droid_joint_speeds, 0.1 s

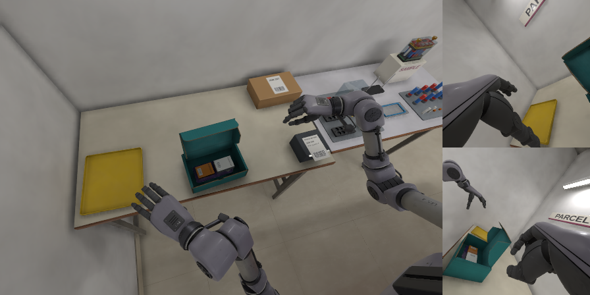R joints 24 24 116 77 -73 -29, 556 -175 1054, 32 52 -79, 41 67 61, 10, tips 15 29 125, 22 64 126, 5 44 74, -11 40 66, -27 38 59. L joints 9 -4 133 -22 -71 9, 511 328 1045, 54 22 -81, -77 -26 -58, 96, tips 24 5 125, 26 -107 124, 5 -110 125, -17 -114 120, -41 -106 101. Torso joints 418. Base. Camera 324 285 1634, 39 -29 -88, -51 -86 5

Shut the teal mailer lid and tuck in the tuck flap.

[0.00, 0.00, 0.00, 0.00, 0.00, 0.00, 0.89, 0.000, 0.000, 0.000, 0.000, 0.000, 0.000, 0.000, 0.000, 0.000, 0.000, 0.000, 0.000, 0.000, 0.000, 0.000, 0.00, 0.00, 0.00, 0.00, 0.00, 0.00, 0.00, -0.027, 0.002, -0.006, 0.000, 0.000, 0.000, 0.000, 0.000, 0.000, 0.000, 0.000, 0.000, 0.009, 0.029, 0.010, 0.000, 0.000, 0.000, 0.00]
